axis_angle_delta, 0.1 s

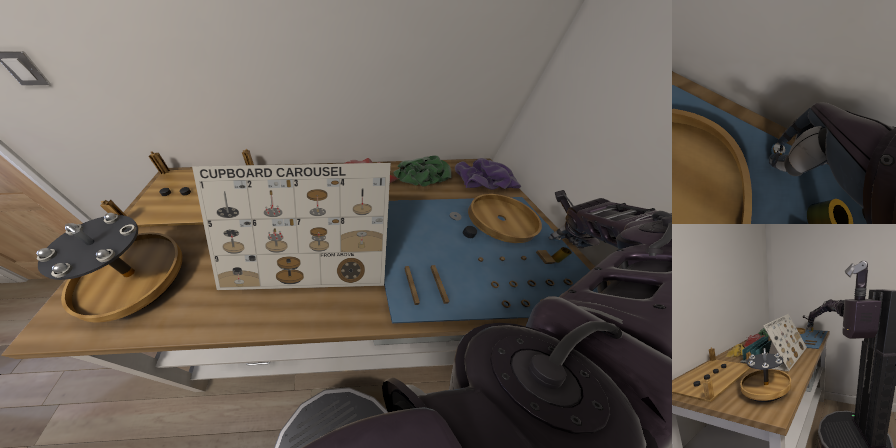R 206 -803 24, 31 -14 -94, -41 -91 0, 7, tips 13 25 104, 13 51 105, 6 37 58, -8 33 52, -17 33 47. Base. Head -26 47. Camera 121 -40 528, 61 -30 -73, -45 -90 0

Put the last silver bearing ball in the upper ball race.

position: 0.6 1.0 2.0; rotation: 0.17 -0.10 0.98 1.8; gripper: 0.0; thumb: 0.1 1.0 -0.3; index: 0.1 -1.0 -0.3; middle: 0.0 0.0 -0.2; ring: 0.0 0.0 -0.1; little: 0.0 0.0 -0.1
base: 0.0 0.0 0.0
